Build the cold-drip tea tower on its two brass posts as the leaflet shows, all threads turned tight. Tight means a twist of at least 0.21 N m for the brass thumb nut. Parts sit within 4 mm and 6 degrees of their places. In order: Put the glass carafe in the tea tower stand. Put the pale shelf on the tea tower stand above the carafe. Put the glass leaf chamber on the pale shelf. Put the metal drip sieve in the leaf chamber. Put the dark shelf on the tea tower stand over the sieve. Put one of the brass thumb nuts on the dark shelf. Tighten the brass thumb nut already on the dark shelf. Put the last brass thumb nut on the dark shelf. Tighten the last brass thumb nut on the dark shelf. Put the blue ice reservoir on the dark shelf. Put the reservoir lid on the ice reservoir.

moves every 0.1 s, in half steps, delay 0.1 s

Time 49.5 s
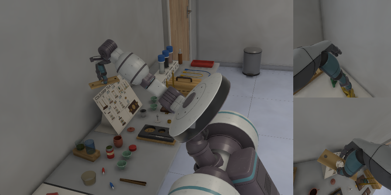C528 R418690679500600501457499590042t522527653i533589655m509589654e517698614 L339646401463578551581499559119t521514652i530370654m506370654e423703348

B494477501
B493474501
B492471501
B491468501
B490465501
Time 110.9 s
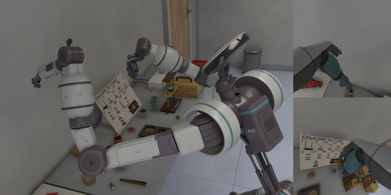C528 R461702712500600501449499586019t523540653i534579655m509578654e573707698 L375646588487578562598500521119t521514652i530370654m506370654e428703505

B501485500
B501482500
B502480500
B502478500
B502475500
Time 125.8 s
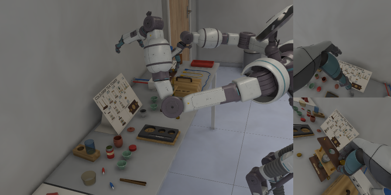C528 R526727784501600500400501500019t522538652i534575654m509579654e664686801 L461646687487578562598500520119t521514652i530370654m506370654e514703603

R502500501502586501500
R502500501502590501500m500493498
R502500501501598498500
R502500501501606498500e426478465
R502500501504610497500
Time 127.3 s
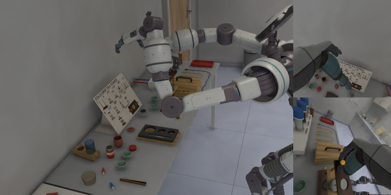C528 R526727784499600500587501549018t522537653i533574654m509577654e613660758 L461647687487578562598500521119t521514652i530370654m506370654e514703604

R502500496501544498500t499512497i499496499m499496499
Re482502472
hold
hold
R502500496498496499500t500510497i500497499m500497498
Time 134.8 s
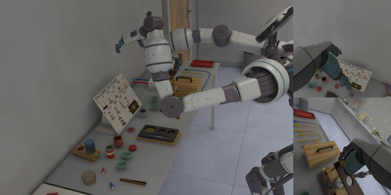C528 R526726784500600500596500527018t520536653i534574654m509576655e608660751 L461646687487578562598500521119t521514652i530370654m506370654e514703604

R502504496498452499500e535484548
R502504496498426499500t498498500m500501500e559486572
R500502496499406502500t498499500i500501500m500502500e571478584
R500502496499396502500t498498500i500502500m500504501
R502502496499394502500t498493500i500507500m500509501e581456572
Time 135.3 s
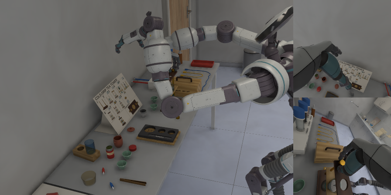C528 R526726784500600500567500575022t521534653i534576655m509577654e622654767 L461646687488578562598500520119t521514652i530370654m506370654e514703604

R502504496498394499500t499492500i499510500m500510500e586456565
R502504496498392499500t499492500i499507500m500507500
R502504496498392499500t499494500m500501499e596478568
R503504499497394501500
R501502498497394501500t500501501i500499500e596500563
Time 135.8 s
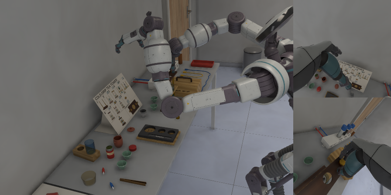C528 R526726784501600500481500598040t521526653i533588655m509586654e643647783 L461646687488578562598500520119t521514652i530370654m506370654e514703604

R502502496496394503500t500504500i500497499
R502502496498400504500t501510499i500493499m500497499e583526555
R502502501498406504500t501514497i499492498m500495498
R500500500497414501500t501513498m500495499
R501502503497422501500t501509498e539544530
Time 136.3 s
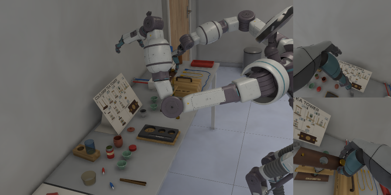C528 R526727784501600501413500549028t522536652i533586655m509582653e661654795 L461646687487578562598500520119t521514652i530370654m506370654e514703604

R500500500497428501500t500502500i500494499m500500501
R502500501497430501500t498492502i501497500m501505502
R501500498497428501500t497491502i501494500e507586519
R501500498497426501500t497491502i501491499e493612514
R502500496497424501500t499497500i501488498e476634504
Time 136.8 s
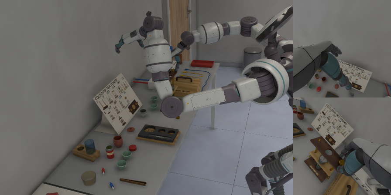C528 R525726785500600501400500490038t522530654i533594656m509584654e664671800 L461646687487578562598500521119t521514652i530370654m506370654e514704604

R504500495498418499500t499500500e453636487
R507502494498420499500t500502499i501486497e438618473
R503500499498448499500t500502500i500500499e452570475
Ri500503501
hold
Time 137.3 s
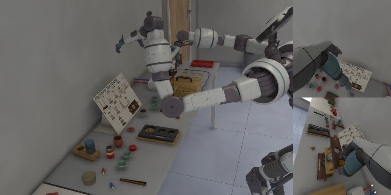C528 R526727784499600500420500439033t521530653i534582654m509585655e655693796 L461646687487578562598500521119t521514652i530370654m506370654e514703604

hold
hold
hold
hold
hold
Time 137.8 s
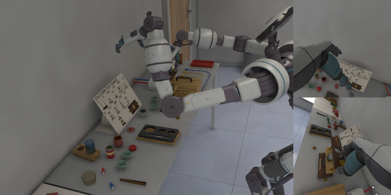C528 R526727784500600500421500439034t521530654i534585655m509585655e654693796 L461646687487578562598500520119t521514652i530370654m506370654e514703604

hold
R501498498t500502500i500498500m500499500
R501500498500502500500t500505500i500495500m500496500
R498500499500506500500t500506500i500493500m500495500
R499502502500510500500t500506500i500493500m500495500
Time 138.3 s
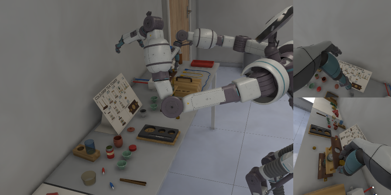C528 R526727784500600500420500440026t521534654i534580655m509582655e655693796 L461646687487578562598500520119t521514652i530370654m506370654e514703604

R500500500500512500500t500502500i500493500m500495500
R500500500500518500500t500500499i500493500m500495500
R501500498500526500500i499498499m500495500
R501502498500548500500t501506499i499497499m499499499
R503502499500568500500t501513497i499496498m499498498e543472521
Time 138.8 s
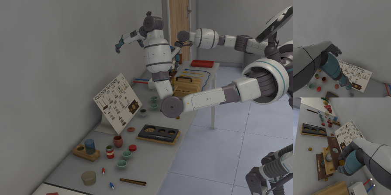C528 R526727784501600500409501460021t521534653i534575655m509577655e659692798 L461646687487578562598500520119t521514652i530370654m506370654e514703604

R503500499500578500500t502518496i499494498m499495497
R503500499500580500500i499493498e526480510
R501502498502582501500m500493497
R499502497502584501500m500492497
R499502497502586501500
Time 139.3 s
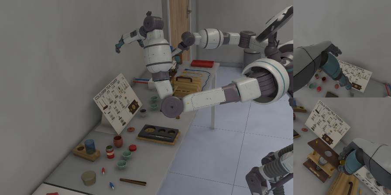C528 R526727784500600500404500529017t520538653i534574655m509578654e663685800 L461646687487578562598500520119t521514652i530370654m506370654e514703604

R501502498501594498500e456474481
R501502498501602498500
R501502498502608496500e418476459
R501502498502610496500
R501502498502610496500e402488440
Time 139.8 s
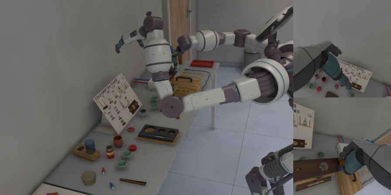C528 R526727784499600498462501592017t520539653i535575655m509578654e648681793 L461646687487578562598500521119t521514652i530370654m506370654e514703604

R501502498502610496500e397464431
R501504498503610495500e403424421
R504504497501610494500e403410410
R503504499501612494500e408422401
R504504500500612496500e411454398 Le501504498
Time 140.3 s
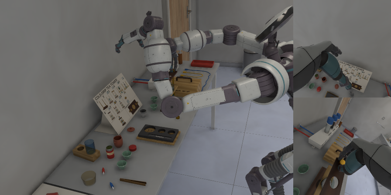C528 R526726784499600500554501584017t521538653i535574655m509578654e625665773 L461646687487578562598500521119t521514652i530370654m506370654e514703604

R503504499500598496500e423474406 Le500504500
R503504499499580497500e436482415 Le500500500
R503504499499568497500e443484415
R503502499499556497500e453496427
R501502498499532497500t504515496m500495498
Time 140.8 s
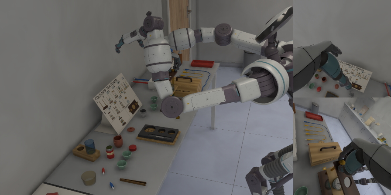C528 R526727784499600500594501534018t520537653i534573655m509577654e611660756 L461646687487578562598500521119t521514652i530370654m506370654e514703604

hold
R503502499498502499500
hold
R501502498
R502502496498498499500t502509498i499496499m500497499
R502502496498494499500t500502500i500499500m500499500
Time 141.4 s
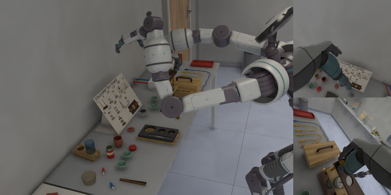C528 R526727784500600500597500525018t521537653i534573655m509577654e608661751 L461646687487578562598500521119t521514652i530370654m506370654e514703604

R502500496498484499500t500499500i500501500m500501500
R502502496498466499500e524482529
R502502496498444499500t499500500i500501500m500502500e545482555
R502502496498418499500t499500500i500501500e562486578
R502502496497402501500t499497499i500504499m500505500
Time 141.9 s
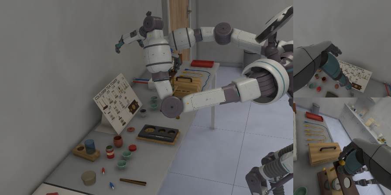C528 R526726784500600500586500552022t522534654i535575655m509578654e616657760 L461646687487578562598500520119t521514652i530370654m506370654e514703604

R502502496497394501500t499493499i500511499m500510500
R502502496499394502500i499512499m500510500
R502502496500394500500t499494500i499507500m500505501e586464567
R502502496498394499500t499496500i499501500m500499500e591470565
R502502496498394499500m500498500
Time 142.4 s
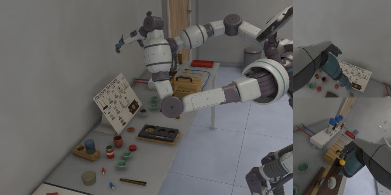C528 R526726784501600501512499599039t521528653i534587654m509588654e636648777 L461646687487578562598500520119t521514652i530370654m506370654e514703604

R501502498497394501500m500498500e599494567
R501502498496392503500t500502500i501500500
R500500496496394503500t500503500i500497499e589520560
R500500496497402501500t501509499i499495499m500497499
R499498497497408501500t501510499i499494499m500496499e560538542
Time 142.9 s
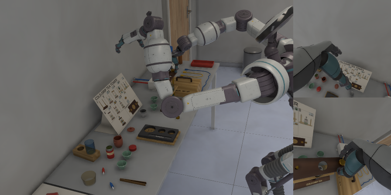C528 R526727784501600501429500571038t521528653i534589654m509586654e657650792 L461646687487578562598500520119t521514652i530370654m506370654e514703604

R498500495496416503500t501509498m500495498
R499500502498426504500t500508499i500495500m500496499e535544528
R498500504498430504500t499494502i500502501m500503501
R498500504497430501500m501505502
R499500502497430501500t499491502e499592517
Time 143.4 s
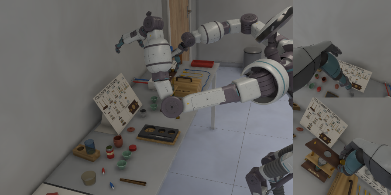C528 R526726784500600501400500510027t522535653i533583654m509583654e665662799 L461646687487578562598500520119t521514652i530370654m506370654e514703604

R497500501497430501500t500497500m500502500e486618511
R498502504498426499500e468636498
R498502504498420499500m500499500e443632480
R499502502498430499500t500501500e439602471
R498502499498460499500
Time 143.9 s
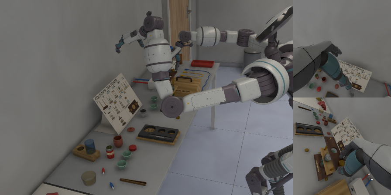C528 R526726784499600500415500447035t521530653i533585655m509586654e656691797 L461646687487578562598500521119t521514652i530370654m506370654e514703604

hold
hold
hold
hold
hold
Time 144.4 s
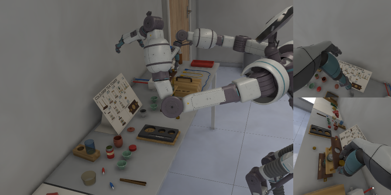C528 R526726784500600500421500439034t522531653i533585655m509585655e654692796 L461646687487578562598500520119t521514652i530370654m506370654e514703604

R499502502
hold
hold
hold
R500502500
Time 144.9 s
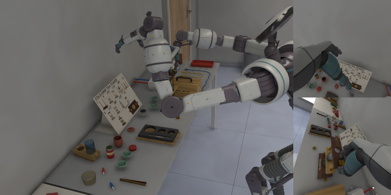C528 R526727784500600500421500439034t522531653i533585655m509585655e654692796 L461646687487578562598500520119t521514652i530370654m506370654e514703604

Rt500501500i500499500m500498500
R500502500500504500500t500505500i500495500m500495500
R500500500500508500500m500495500
R500500500500508500500t500505500i500495500m500495500
R501502498500510500500t500504500i500495500m500495500
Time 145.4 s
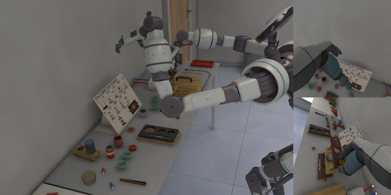C528 R526727784500600500419500442025t522535653i533581655m509580655e655693796 L461646687487578562598500520119t521514652i530370654m506370654e514703604

R501502498500516500500t500499500i500495500m500495500
R500500500500526500500i500495500m500494500
R500502500500546500500i500494500m500499500
R502502501500566500500t500502500i500499500m500498500
R503502499500578500500t501508498i500499499m499497498
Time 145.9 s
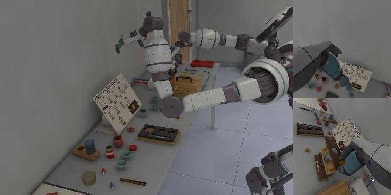C528 R526727784500600500404500471023t519532654i534574655m510577655e661691799 L461646687487578562598500520119t521514652i530370654m506370654e514703604

R503504499502582501500t504514497i499498498m499494497
R502504496502582501500t506518496i499493497m499491496
R501502494500584500500
R500502491500588500500
R499502488500594500500t513512498i498491498
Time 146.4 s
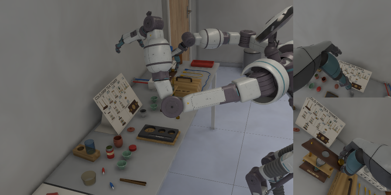C528 R526727786500600500409500541013t507540651i535577655m509571653e663684800 L461646688487578562598500520119t521514652i530370654m506370654e514703604

R498502486501602498500
R495502487501608498500t512508499i498490498m500497500e418478459
R494502488501610498500e405480448
R492502489502610496500e399488439
R492504489502610496500e392470429
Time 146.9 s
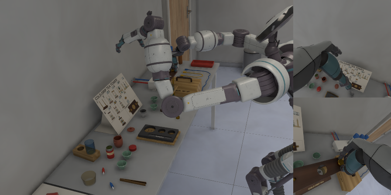C528 R527727785499600498478501598010t512542651i534577655m509569653e645681791 L462646687487578562598500521119t521514652i530370654m506370654e514703604

R491506491502610496500e396430420
R490506493502610496500e397414409
R490506498500612496500e398420398
R489504499500612496500e404448395
R490502502500600496500e416468398 Le501496498
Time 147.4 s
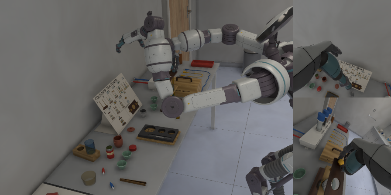C528 R527727783499600499568501574010t512542651i534577655m509569653e621664770 L462646686487578562598500521119t521514652i530370654m506370654e514703604

R491504505501582498500e428480408 Le500500500
R492506507501570498500e437486413 Le499504502
R494504508500558500500e446492423
R493502510500534500500e465498448
Re483504479
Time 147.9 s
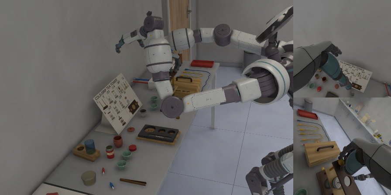C528 R526727783500600500596500527011t511542651i535577656m508569653e608660751 L461646686487578562598500521119t521514652i530370654m506370654e514703604

hold
hold
R496502509500502500500
hold
Rt511509499
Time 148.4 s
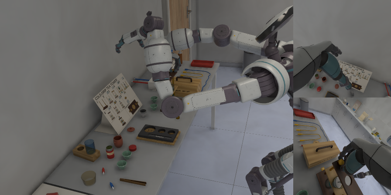C528 R526727783500600500597500526011t511542651i535578656m508569653e608660750 L461646687487578562598500521119t521514652i530370654m506370654e514703604

R498502510499500502500t505504499i499495498m500499499
R498502510499496502500t500500499i500501500m500501500
R498502510498480499500t500499500e514496518
R498502510498460499500i500501500e527490537
R498502508499436502500t501499500i500501500m500501500e549484565
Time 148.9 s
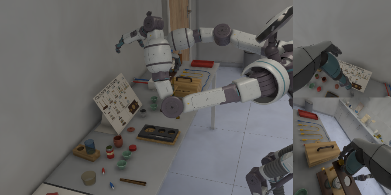C528 R526727783501600500592499539014t510541651i535579656m508571653e610659754 L461646687487578562598500520119t521514652i530370654m506370654e514703604

R499502506499414502500t502499500i500502500m500502500e567484583
R497502505499400502500t503495501i500506500m500506500
R496500503499396502500t508489502i499507500m501514501
R498502499499394502500t511488502i499505499m501516500e582452565
R502502496497394501500t513489501i499502499m501510500
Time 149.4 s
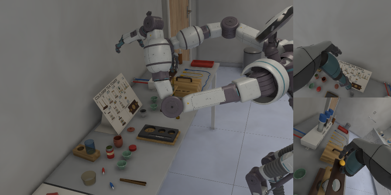C528 R526727784500600500533500594031t516533652i535585655m509584654e629650772 L461646687488578562598500520119t521514652i530370654m506370654e514703604

R502502496497394501500t510490501m500502500e592476568
R503504499499394502500t507494501m500498501e596486568
R503502499499394502500
R502502496497394501500t496504501e596512563
R502504496497398501500t494506499i499495499m500499499
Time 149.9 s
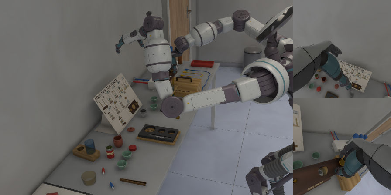C528 R526727784501600500445500584042t528524654i534588655m509586655e651648788 L461646687487578562598500520119t521514652i530370654m506370654e514703604

R501502498499404502500t495512498i499494499m500497499e576532549
R498502499496412503500t498514497i499492499m500493498
R496500494496420503500i499491498
R495500491496424503500t500507499m501496499e532548526
R495500487497426501500t499505499i499492498m501499499e517552519
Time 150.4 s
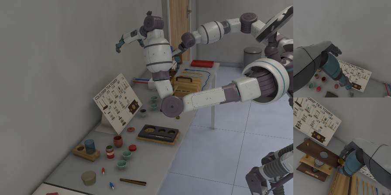C528 R527727785501600501403500525033t523532653i533590655m508581653e664657797 L462646688487578561598500520119t521514652i530370654m506370654e514703604

R495498491497428501500t499504499i500491498m501502500e505568518
R498498495497428501500t498504499i500491499m500503501e497604516
R501498498497424501500e480626508
R504502502498418499500t496512498i501485498m500499500e457640493
R504502497498414499500t499514497i501481497m500497499e439630475
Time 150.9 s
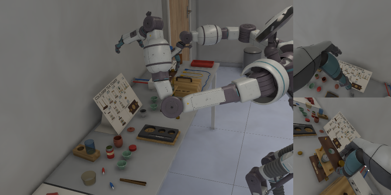C528 R525726785499600502407500464038t522532653i531598656m509583654e661681799 L461646687487578561598500521119t521514652i530370654m506370654e514703604

R509502491497434496500e445590472
R513500486497464496500m500498499
R518500482t500505499
hold
hold
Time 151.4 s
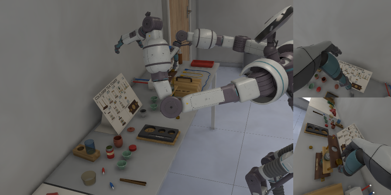C528 R524727786497600501418498442032t522537652i527599656m508580653e655693796 L460647688488578562598499521119t521514652i530370654m506370654e514703604

hold
hold
hold
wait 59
R512500488498492495500
R507500494498496495500t501501499i506481497m500501500
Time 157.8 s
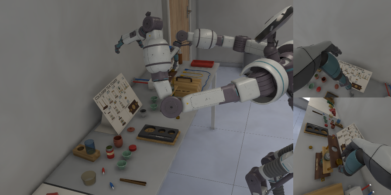C528 R524727786497600501418498443032t522537652i527598656m508580652e655693796 L460647688488578561598499520119t521514652i530370654m506370654e514703604

R504498497t501503499i505480497m501500500
R500498500t500504499m501500500
R503492499t500504499m500499500
R507486499t500503499i502483497m499500500
R510480498500492496500t500492502i501490499m500506502
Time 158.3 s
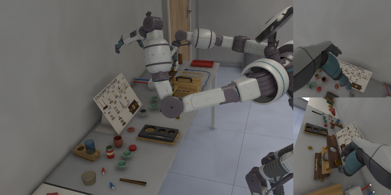C528 R522726787498600501418499443029t521538651i531595656m509580652e652692795 L461647687488578562598499521119t521514652i530370654m506370654e514703604

R511476496500490496500t500490503i501489498
R508478493i501502501
R509488491t500497500
R510496489498498499500
R511500490t500501500i501501500
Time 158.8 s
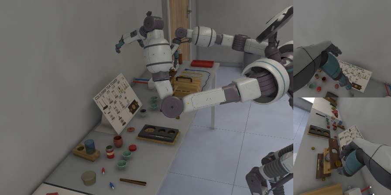C528 R525722785500600500421500439036t521529653i533586655m509586654e652690795 L461646687487578562598500520119t521514652i530370654m506370654e514703604

Rt500501500
R504500497
hold
hold
hold
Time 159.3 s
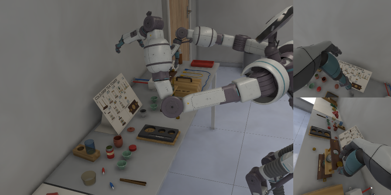C528 R526722784500600500421500439036t521530653i534586655m509586654e653691796 L461646687487578562598500520119t521514652i530370654m506370654e514703604

hold
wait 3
R502500501
R502498501
hold
hold
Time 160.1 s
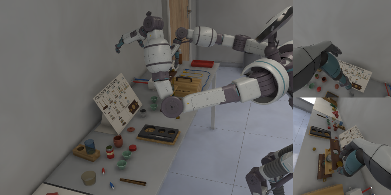C528 R526721784500600500421500439036t521530653i534586655m509586654e653691796 L461646687487578562598500520119t521514652i530370654m506370654e514703604

hold
R498512499i500499500
R499524497t500501500m500499500
R501528498e505506503
R500520500e505502503
R502510501
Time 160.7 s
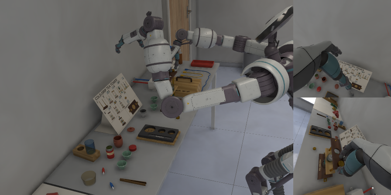C528 R526726784500600500421500439034t521531653i534585655m509585654e654692796 L461646687487578562598500520119t521514652i530370654m506370654e514703604

R500506500
hold
hold
hold
R500500500500504500500t500501500i500498500m500498500
R500500500500508500500t500504500i500494500m500495500
